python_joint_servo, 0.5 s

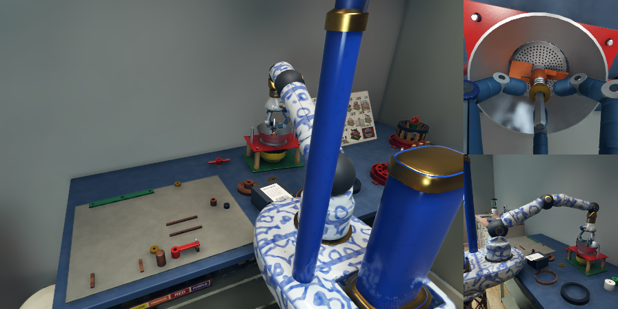R joints 5 57 -29 49 24 81 -87, 643 -177 178, -3 1 -100, 50 87 0, 36, tips 0 -27 132, 22 12 132, -22 12 132. Torso joints 591. Base. Camera -413 479 686, 82 -34 -47, -39 -92 0
arm.servo_j([0.094, 0.992, -0.507, 0.852, 0.425, 1.414, -1.525])
arm.gripper.move(0.036)
arm.move_thumb(0.000, -0.027, 0.132)
arm.move_index(0.022, 0.012, 0.132)
arm.move_middle(-0.022, 0.012, 0.132)
torso.move(0.591)
base.move(0.000, 0.000, 0.000)

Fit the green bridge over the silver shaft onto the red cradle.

arm.servo_j([0.109, 0.972, -0.505, 0.779, 0.412, 1.498, -1.508])
arm.gripper.move(0.040)
arm.move_thumb(0.000, -0.028, 0.132)
arm.move_index(0.024, 0.014, 0.132)
arm.move_middle(-0.024, 0.014, 0.132)
